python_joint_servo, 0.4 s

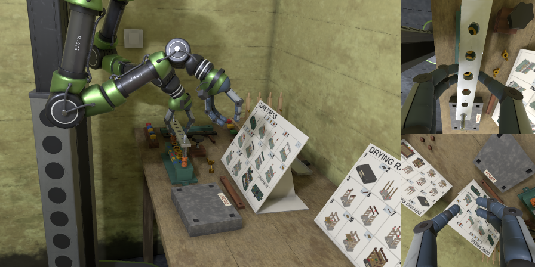R joints -15 -22 143 -30 -66 -137, 432 -190 334, 42 4 -91, -82 43 -37, 29, tips 0 -24 146, 12 23 146, -12 23 146. L joints -38 -36 129 -33 -71 -122, 270 145 161, -1 1 -100, 96 26 0, 30, tips 0 24 145, 12 -23 146, -12 -23 146. Torso joints 785. Base. Camera 345 -1281 700, 1 93 -36, 100 1 5
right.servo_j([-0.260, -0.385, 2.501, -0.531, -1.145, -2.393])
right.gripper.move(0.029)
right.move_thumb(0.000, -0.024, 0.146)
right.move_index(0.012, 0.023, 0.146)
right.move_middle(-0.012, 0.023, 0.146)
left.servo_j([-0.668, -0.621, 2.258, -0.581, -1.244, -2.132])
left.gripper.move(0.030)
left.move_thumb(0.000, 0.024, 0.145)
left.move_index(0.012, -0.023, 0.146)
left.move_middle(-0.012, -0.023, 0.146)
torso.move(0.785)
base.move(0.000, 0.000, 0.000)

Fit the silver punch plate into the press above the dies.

right.gripper.move(0.030)
right.move_thumb(0.000, -0.023, 0.145)
right.move_index(0.012, 0.022, 0.146)
right.move_middle(-0.012, 0.022, 0.146)
left.servo_j([-0.665, -0.605, 2.123, -0.609, -1.143, -2.061])
left.gripper.move(0.015)
left.move_thumb(0.000, 0.004, 0.138)
left.move_index(0.012, -0.006, 0.140)
left.move_middle(-0.012, -0.007, 0.141)
